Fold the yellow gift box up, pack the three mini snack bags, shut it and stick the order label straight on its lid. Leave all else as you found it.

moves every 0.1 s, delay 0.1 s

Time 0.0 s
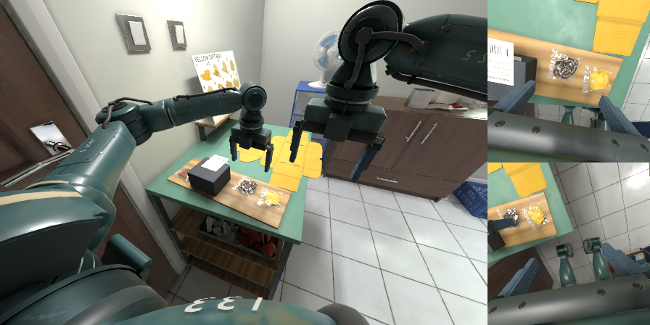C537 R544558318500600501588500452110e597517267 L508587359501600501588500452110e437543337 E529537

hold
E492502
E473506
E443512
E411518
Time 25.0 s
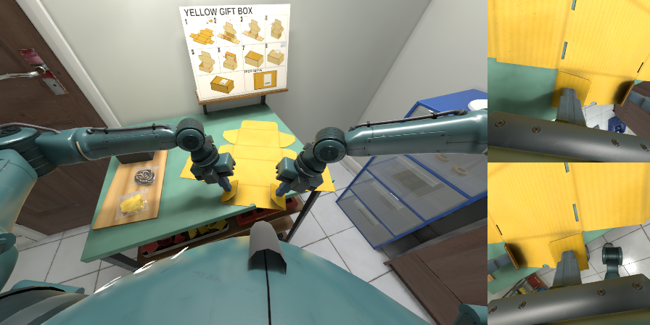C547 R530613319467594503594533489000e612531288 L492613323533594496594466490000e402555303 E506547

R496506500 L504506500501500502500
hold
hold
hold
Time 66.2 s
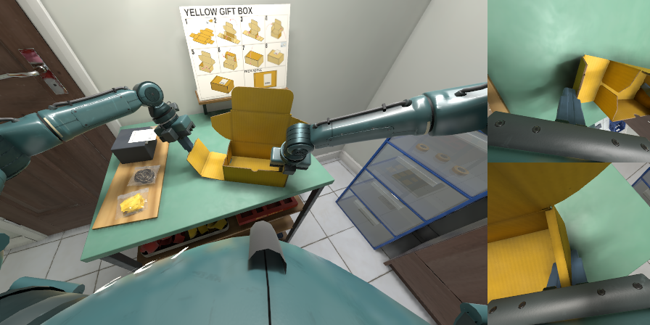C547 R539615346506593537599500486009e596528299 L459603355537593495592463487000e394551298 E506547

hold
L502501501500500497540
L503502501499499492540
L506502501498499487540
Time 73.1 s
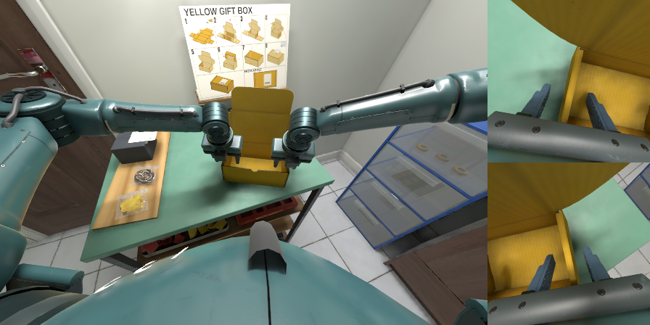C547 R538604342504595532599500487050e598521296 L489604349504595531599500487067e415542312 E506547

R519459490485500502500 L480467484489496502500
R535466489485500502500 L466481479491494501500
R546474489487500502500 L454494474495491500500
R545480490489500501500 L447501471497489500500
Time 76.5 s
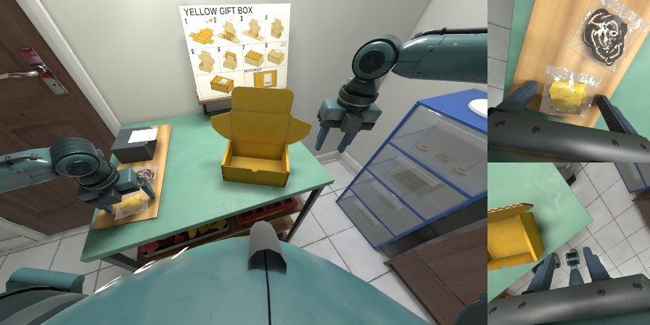C547 R562579334500600500599500487050e614515281 L420614312496599511593500538106e371543254 E506547

hold
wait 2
L500500500500500500460
L500500500500500500460
L500500500500500500460
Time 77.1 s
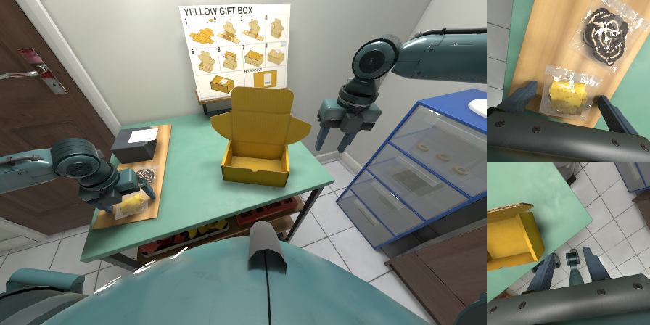C547 R562579334500600500599500487050e614515281 L420614312496599511593500538102e371543254 E506547

L500500500500500500460
L500500500500500500490
L500500500500500500490
L500500500500500500490
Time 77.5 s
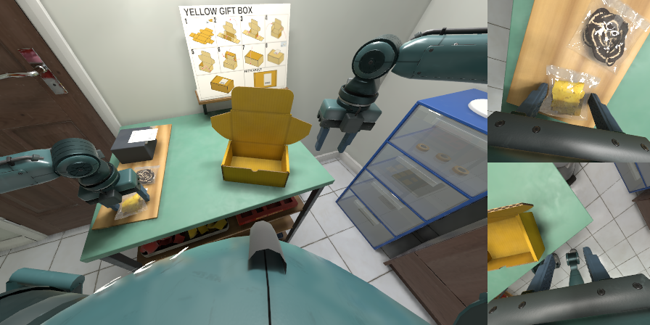C547 R562579334500600500599500487050e614515281 L420614312496599511593500538074e371543254 E506547

L500500500500500500490
L500500500500500500490
L500500500500500500490
L500500500500500500490
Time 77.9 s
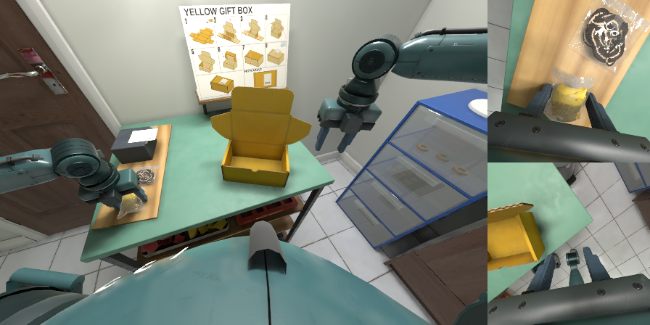C547 R562579334500600500599500487050e614515281 L420614312496599511593500538055e371543254 E506547

hold
hold
hold
L500499500
L500492499
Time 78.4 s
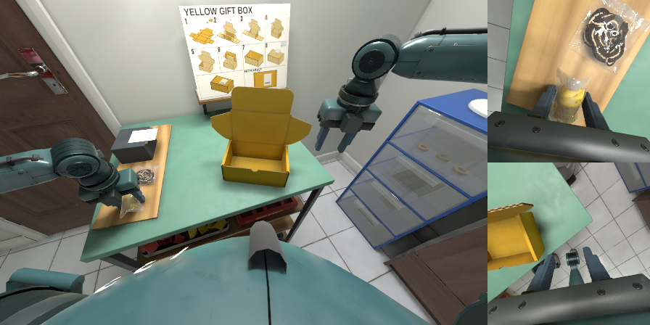C547 R562579334500600500599500487050e614515281 L420614312496599511593500538045e371543254 E506547

L501483498
L501470497
L502461496
L502461496
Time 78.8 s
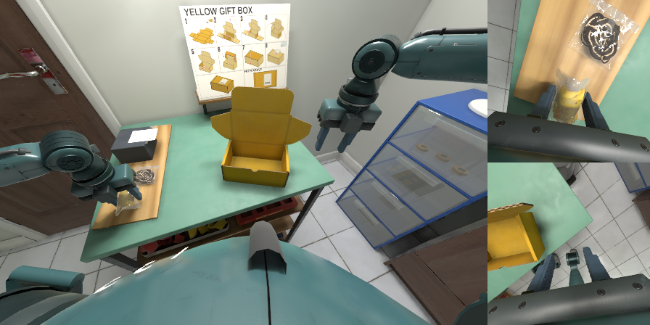C547 R562579334500600500599500487050e614515281 L420607311496599512593500538045e370543252 E506547

L501467496
L500481498
L500493499
hold
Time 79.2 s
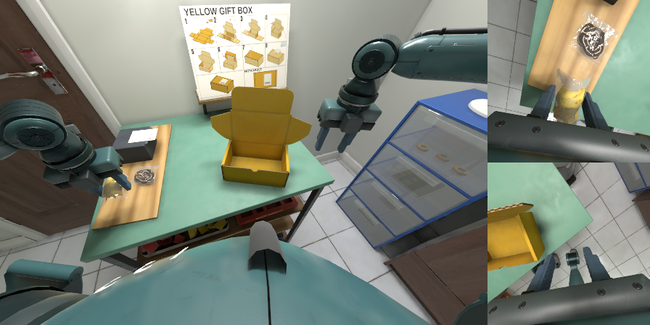C547 R562579334500600500599500487050e614515281 L421594309496599512593500538045e370542250 E506547

L500500500500500499500
hold
hold
L513500506500502500500
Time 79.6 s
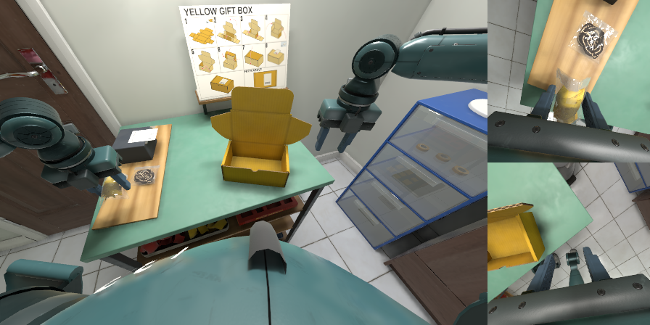C547 R562579334500600500599500487050e614515281 L421593309497599512593499538045e370542250 E506547

L528498512500504501500
R501500501e500499500 L544497518500507501500e513492555
L555496522500509500500e523488566
L560495524500510500500
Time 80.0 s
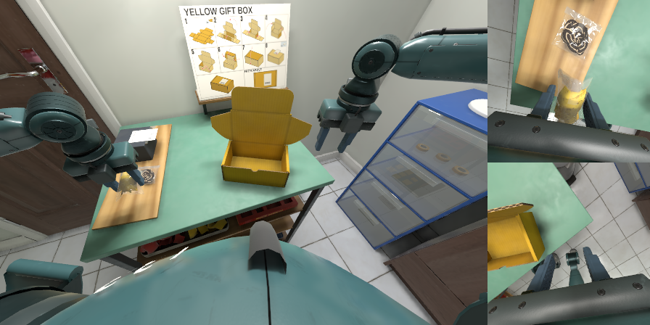C547 R562579334500600500599500487050e614515281 L431593314497599511595500532045e373541264 E506547

L561496524500510500500
L561495524500510500500
L561495524500510499500
L562495525500510499500e550493546
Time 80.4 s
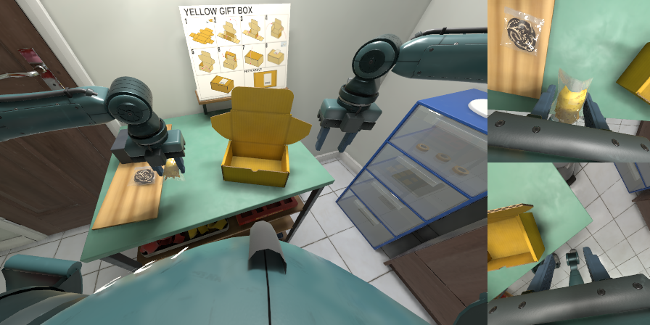C547 R562579334500600500599500487050e614515281 L457591324497599512598500518045e388536292 E506547

L561496525501510499500e554493540
L561496525501511500500e555494534
L561496524500511500500
L561495524500510499500
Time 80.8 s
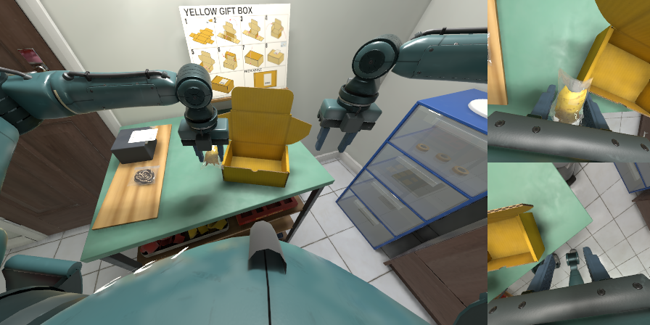C547 R562579334500600500599500487050e614515281 L483589335499599512600500503045e411534310 E506547

L560496524501510499500
L558501519501508499500
L553508512500505499500e551502507
L541520506500503499500e541508504
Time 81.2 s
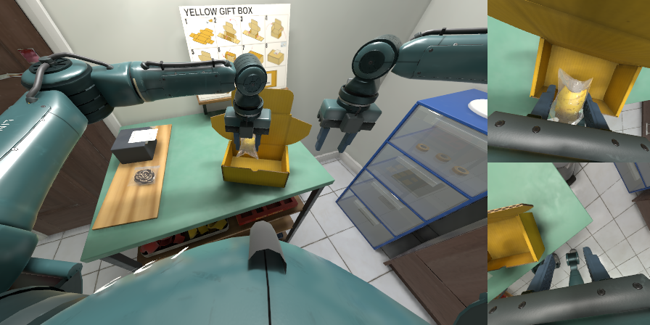C547 R562579334500600500599500487050e614515281 L509588344501599512599500489045e436534318 E506547

L528530503
L514539503
L506543504501500500500
L502539504
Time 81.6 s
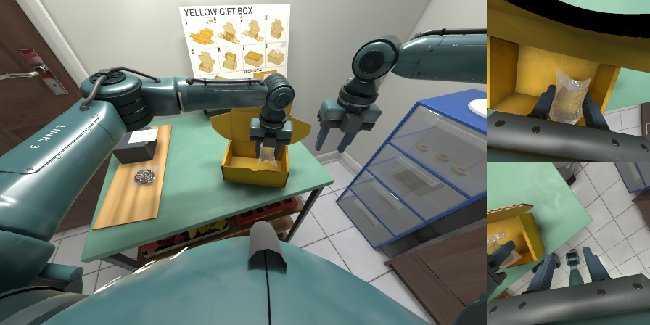C547 R562580334500600500599500487050e614515281 L522599346501599511599500487045e450540319 E506547

L501532503
L500523503
L499516502
L500508501
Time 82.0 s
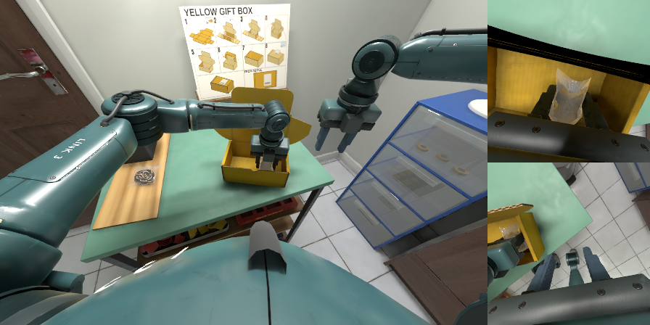C547 R562580334500600500599500487050e614515281 L523614348501599512599500487045e452548319 E506547

hold
hold
hold
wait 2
L500499500500500500539
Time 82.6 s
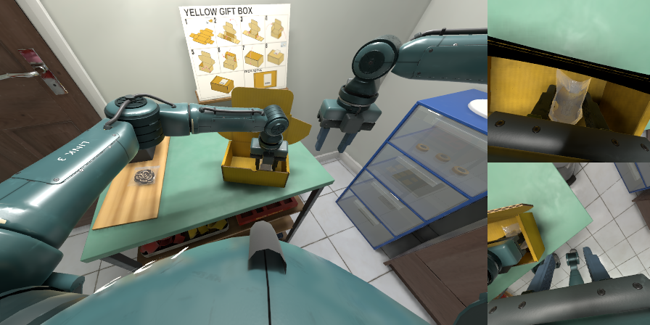C547 R562580334500600500599500487050e614515281 L523616348501599512599500487045e452549319 E506547

L500498500
L500496500
L500493499e497493500
L499486498e498489501
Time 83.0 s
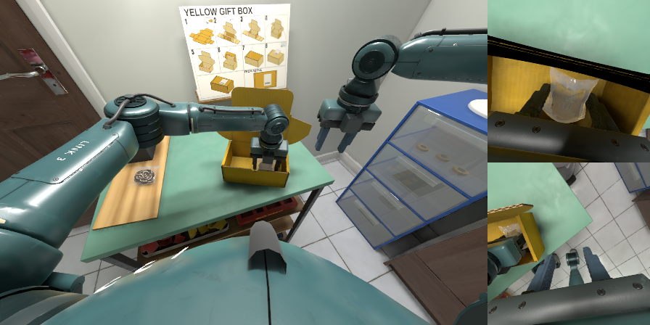C547 R562580334500600500599500487050e614515281 L523615348501599512599500487069e452549319 E506547

L499477498e497486501
L498465497e494483501
L496456496e492477500
L487454498e483475499
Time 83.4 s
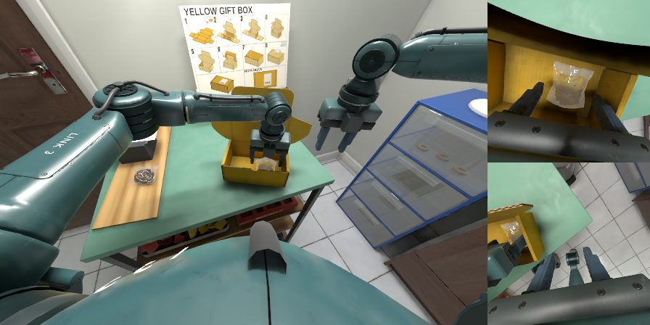C547 R562579334500600500599500487050e614515281 L522605347501599512599500487084e450542319 E506547

L475458499e474478498
L460470500499498500500e460485496
L449484498499495500500e450493493
L442495496500493500500e445496489
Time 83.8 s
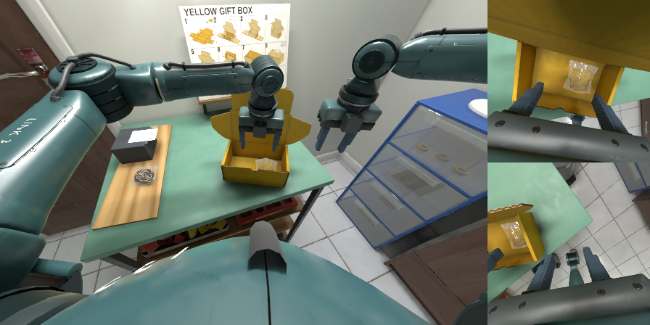C547 R562579334500600500599500487050e614515281 L512588346502599512599500488084e439533318 E506547

L440502494500492500500
L439505493499491500500
L439506493499491501500
L439506493500491501500
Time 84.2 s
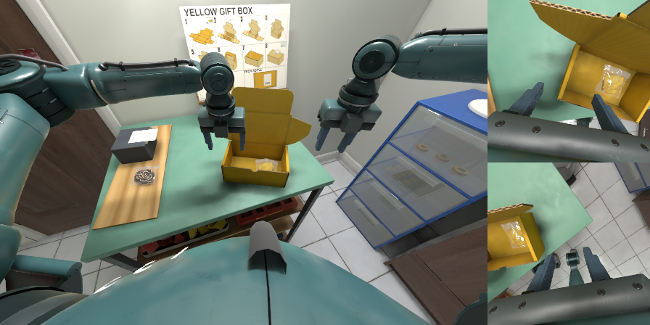C547 R562579334500600500599500487050e614515281 L487587343501599512600499499084e416534312 E506547

L439506493500491501500
L439505493499491500500e455504465
L439505493499491500500e459501462
L440505492500491500500
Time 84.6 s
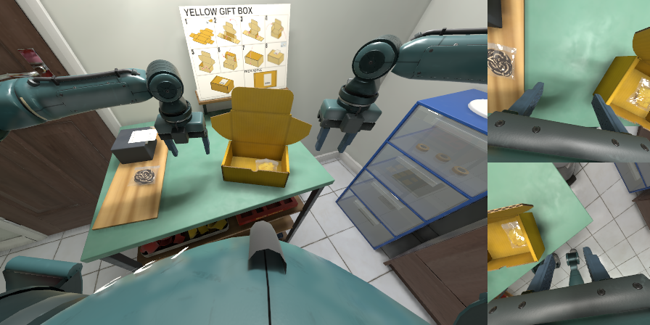C547 R562579334500600500599500487050e614515281 L461590340499599512599499512084e395536299 E506547

L440505492500491501500
L439505493499491501500
L442505493499491501500
L453504494500493500500
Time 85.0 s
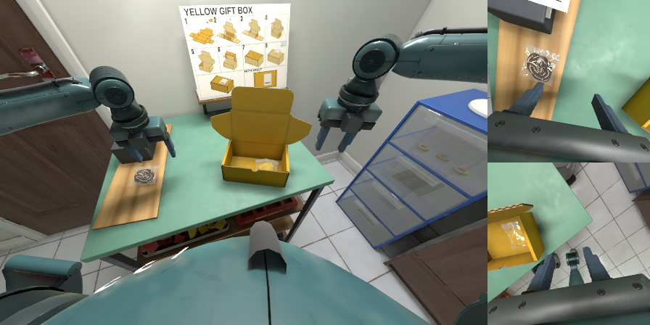C547 R562579334500600500599500487050e614515281 L435591337497599512597499525084e380538281 E506547

L467502496500495500500
L483501498
L494500500500499501500
hold
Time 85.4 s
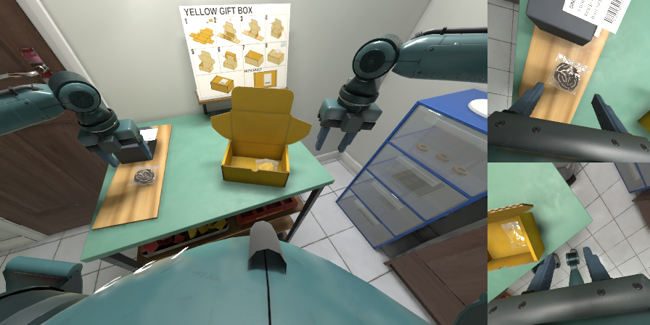C547 R562579334500600500599500487050e614515281 L420593335497599511594499533084e375540270 E506547

hold
hold
hold
L500510502500504500522
L498520503499509501500
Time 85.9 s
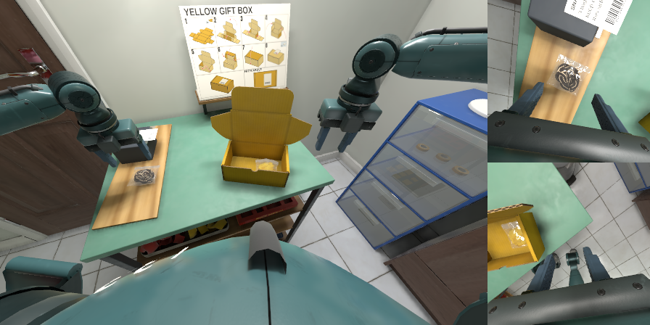C547 R562579334500600500599500487050e614515281 L419592335496599512594500533084e375540270 E506547

L497531505499513502500
L497536506500514502500
L497534505500510501500
L498528504e502502506
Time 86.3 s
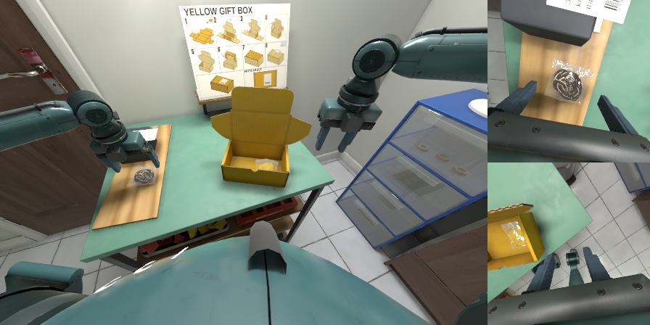C547 R562579334500600500599500487050e614515281 L418604337496599511599502517106e376542272 E506547

L499521503500501500500
L499514502
L499507500
hold
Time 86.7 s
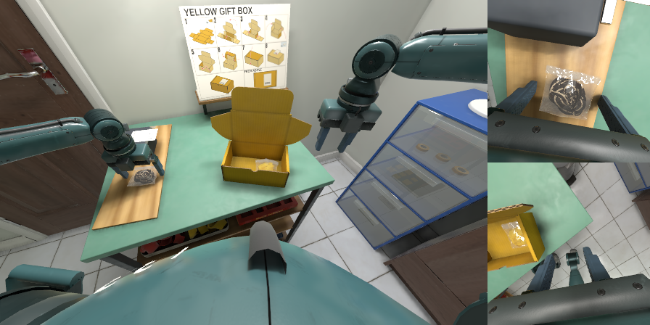C547 R562579334500600500599500487050e614515281 L418614338496599511599503513106e377544274 E506547

L500500500
hold
L500500500500500500460
L500500500500500500460
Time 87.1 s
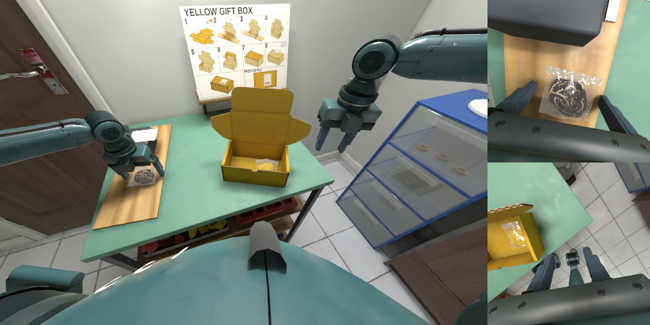C547 R562579334500600500599500487050e614515281 L418615338496599511599502513105e377544274 E506547

L500500500500500500460
L500500500500500500460
L500500500500500500490
L500500500500500500490
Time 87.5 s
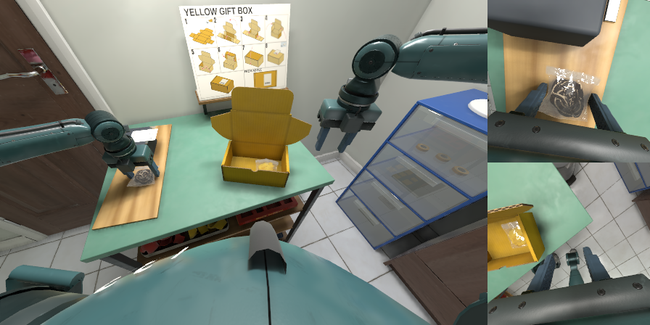C547 R562579334500600500599500487050e614515281 L418615338496599511599502513069e377544274 E506547

L500500500500500500490
L500500500500500500490
L500500500500500500490
L500500500500500500490
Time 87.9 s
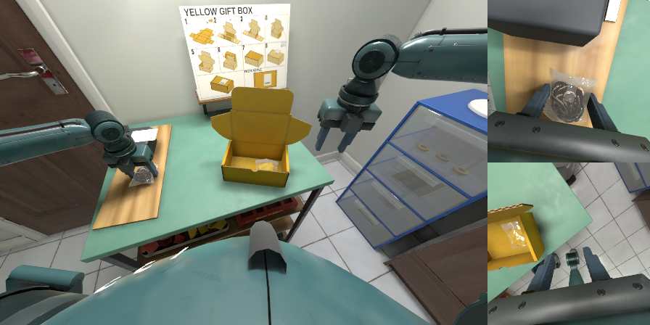C547 R562579334500600500599500487050e614515281 L418615338496599511599502513062e377544274 E506547

L500500500500500500490
L500500500500500500492
hold
hold
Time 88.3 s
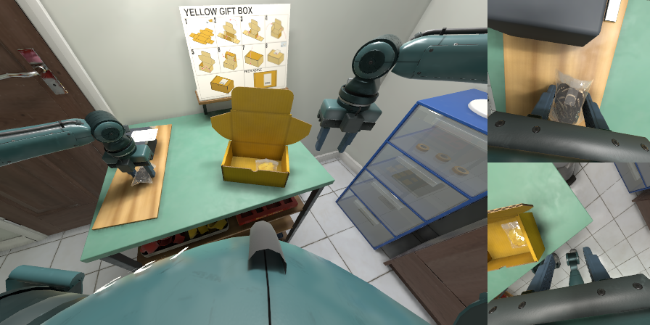C547 R562579334500600500599500487050e614515281 L418615338496599511599502513045e377544274 E506547

L500498500
L500492499
L501483498
L501470497
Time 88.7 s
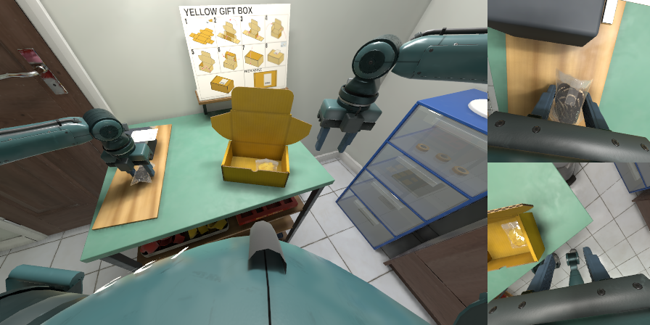C547 R562579334500600500599500487050e614515281 L418612338496599511599503513045e376544273 E506547

L502461496
L502461496
L501467496
L501480498
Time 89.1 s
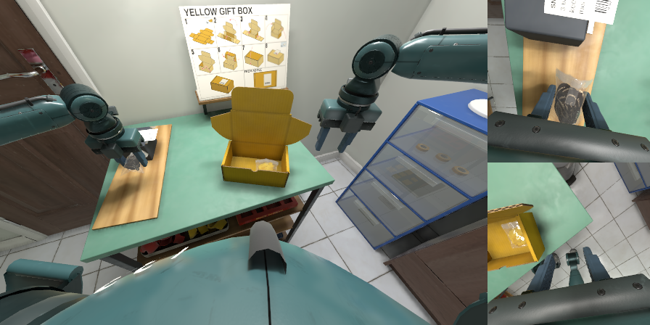C547 R562579334500600500599500487050e614515281 L418597336496599512599502513045e375541271 E506547

hold
hold
hold
L512499502500501500500
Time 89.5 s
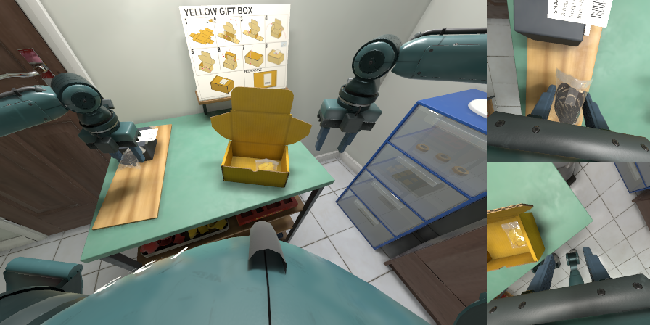C547 R562579334500600500599500487050e614515281 L419594336496599511599503513045e375540271 E506547

L526498504500502500500
L543496507500504500500e515494530
L555495509500506499500e523490539
L562494510500506499500e528493543
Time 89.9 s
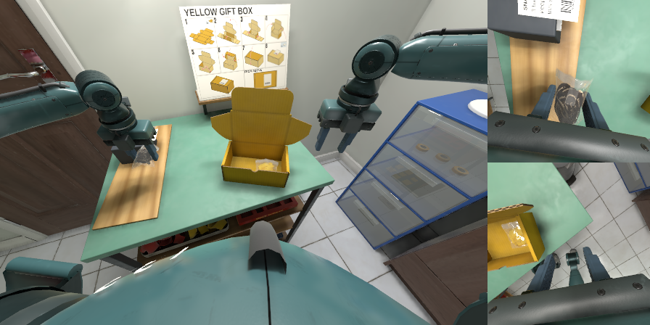C547 R562580334500600500599500487050e614515281 L432593338497599512600502508045e379540278 E506547

R500500500 L562494510500506499500e532495542
L562494510501506499500e537495541
L562494510501506499500e542493539
L562494509500506499500
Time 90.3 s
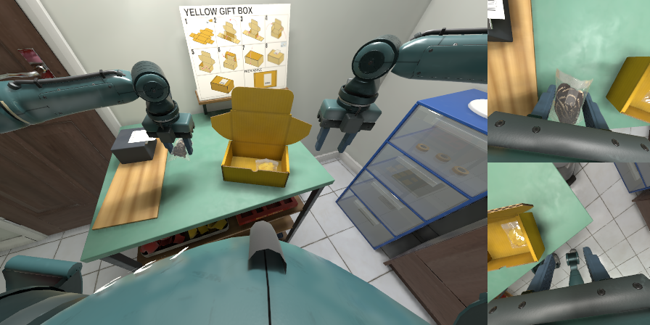C547 R562579334500600500599500487050e614515281 L459590343499599512600501499045e393536297 E506547

L562494509500506499500
L562495510500506499500
L560497509501506499500
L556502505501505499500e547498518
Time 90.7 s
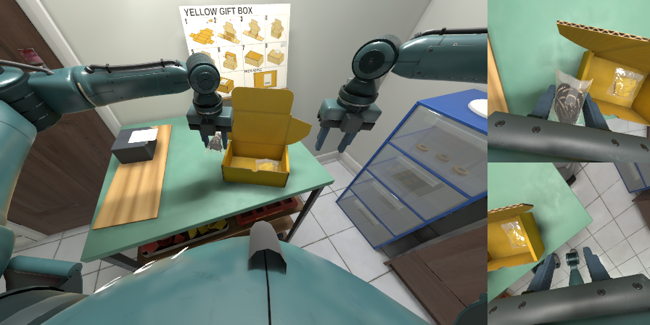C547 R562579334500600500599500487050e614515281 L485588347500599511600501491045e413534311 E506547

L549510502e542500513
L536522501
L523532501
L511538503
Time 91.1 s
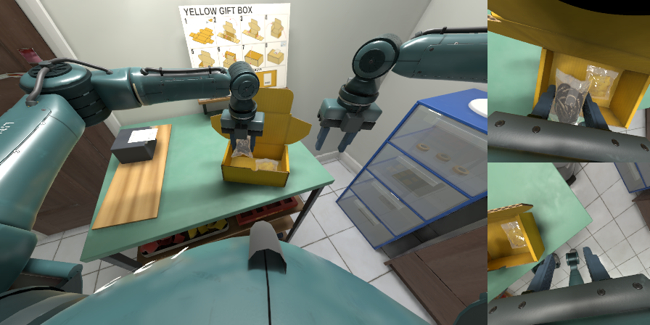C547 R562579334500600500599500487050e614515281 L504594348501599512599500487045e431535317 E506547

L505540504
L502537503
L501530503500501500500
L500521502
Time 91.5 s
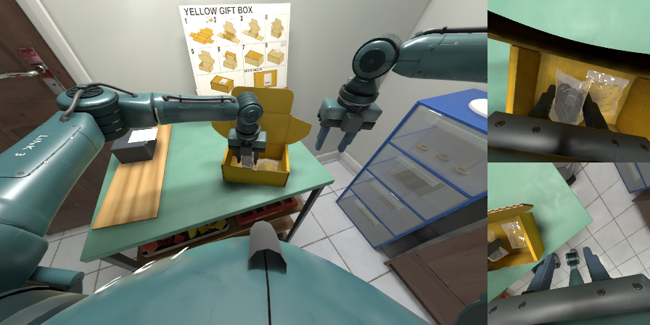C547 R562579334500600500599500487050e614515281 L506610349501599512599500487045e436544318 E506547

L500514502
hold
L500502500
hold
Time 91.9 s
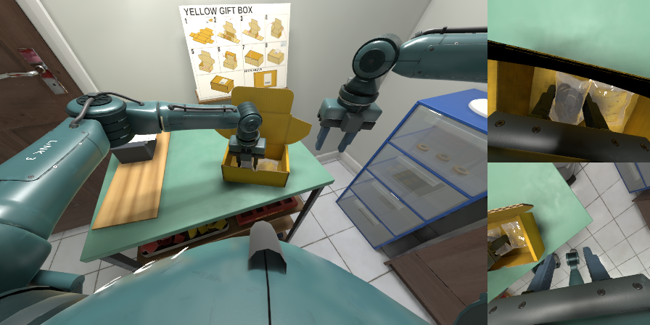C547 R562579334500600500599500487050e614515281 L506615350501599512599500487045e437548318 E506547

hold
L499499500500500500539
L499498500
L500495500e499494500
L500492499
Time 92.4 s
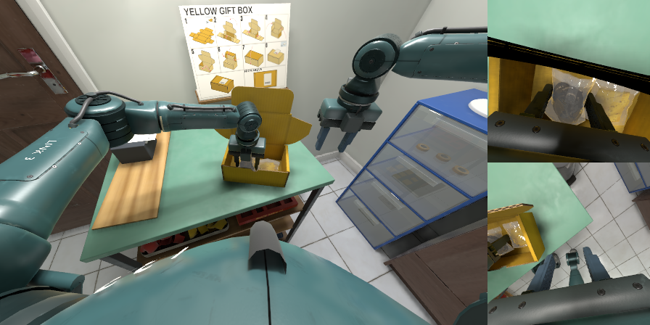C547 R562579334500600500599500487050e614515281 L506614350501599512599500487062e436548318 E506547

L500484498
L499474497
L497461497
L493453496500500499500
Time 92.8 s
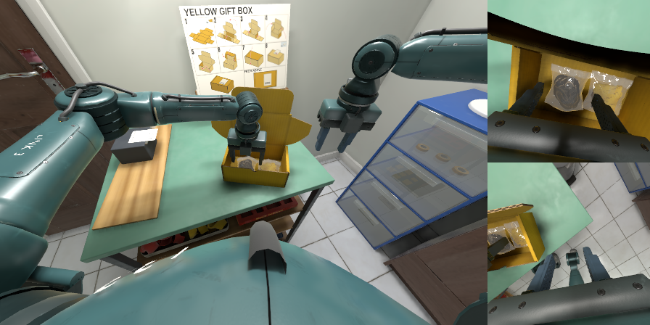C547 R562579334500600500599500487050e614515281 L506606349501599512599500487084e435544318 E506547

L481453498e480474495
L466460501
L452474506501500500500
L443487510502500500500
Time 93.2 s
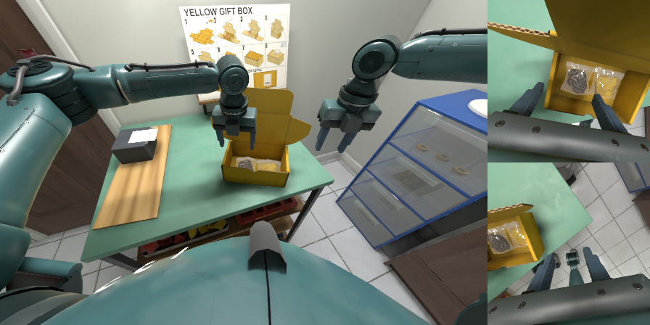C547 R562579334500600500599500487050e614515281 L495587349502599513599499487084e426534316 E506547

L439495512503500500500
L438498513504500500500e452501474
L437500513504499500500e456501472
L438500516504498500500e463503473
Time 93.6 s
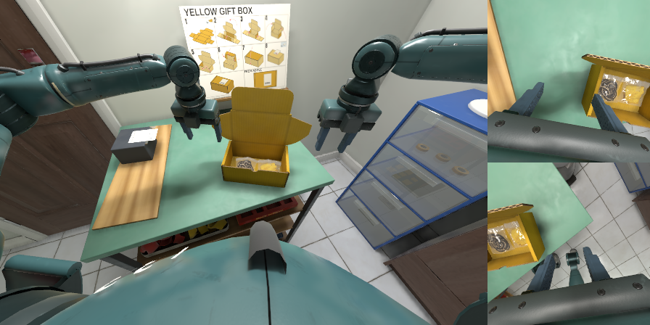C547 R562579334500600500599500487050e614515281 L469585354503598518599499487084e406534307 E506547

L441500522504495500500e472503477
L444501528504492501500
L446501532504490501500
L446501534504488501500
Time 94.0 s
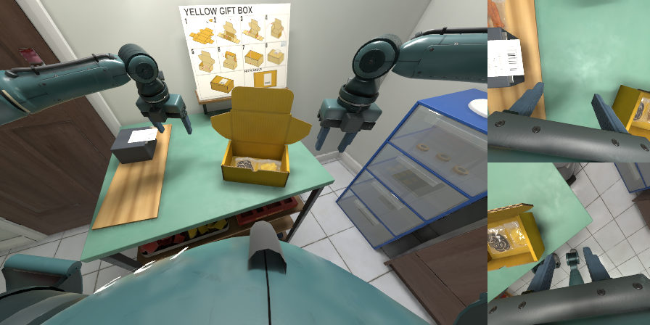C547 R562579334500600500599500487050e614515281 L444585364501597524600500495084e393535297 E506547

L446501535505488501500
L446501535505488501500
L447500535505488501500e502500502
L447501535505489501500e506499507
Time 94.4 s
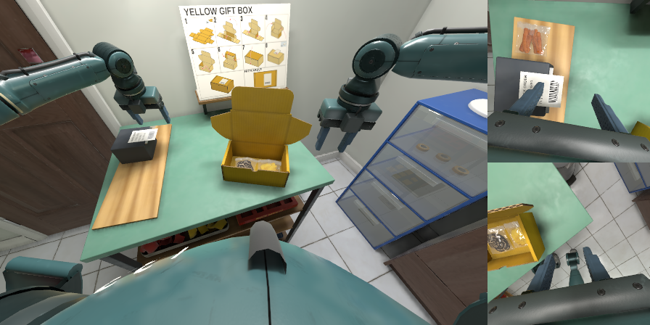C547 R562579334500600500599500487050e614515281 L421585378496595530599501513084e391537295 E506547

L447500535505489501500e510501511
L449501533505489501500e513502513
L459501527504491501500
L471500520503493501500
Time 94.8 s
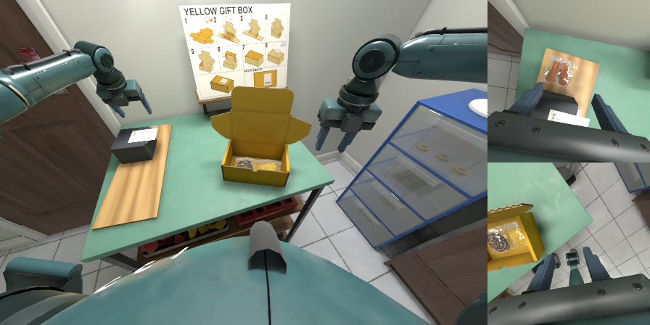C547 R562579334500600500599500487050e614515281 L398586392490593534596500528084e395537298 E506547

L486500511502496500500
L496500504
hold
hold
hold
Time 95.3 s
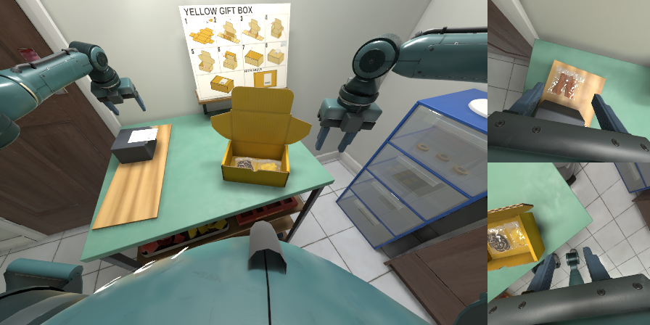C547 R562579334500600500599500487050e614515281 L392586396488593536594500533084e398538302 E506547

hold
L501499501
hold
hold
hold
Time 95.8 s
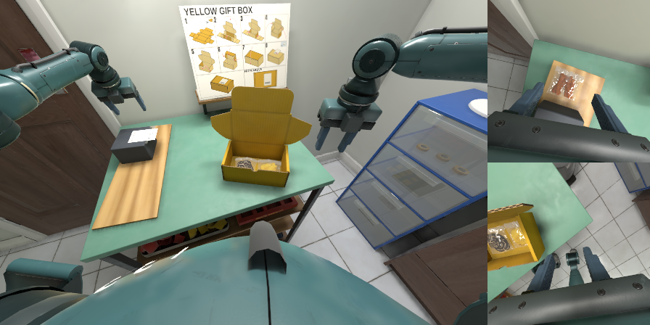C547 R562579334500600500599500487050e614515281 L393586396488593536594500533084e399538302 E506547

L500508501500502501522
L499518503500503502500
L497530505499505502500
L497537506499507502500
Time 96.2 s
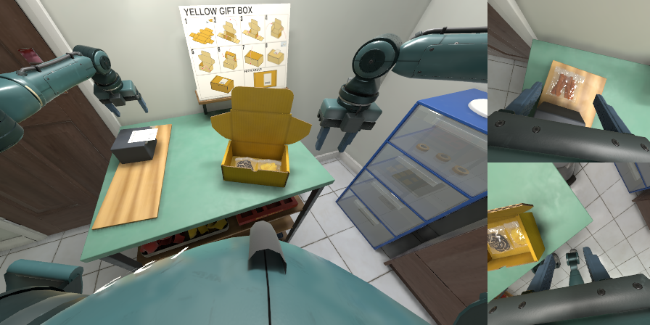C547 R562579334500600500599500487050e614515281 L393589397487592536595501531094e399540302 E506547

L497539506499507502500
L497536505499506502500
L499530503
L500525501500501501500
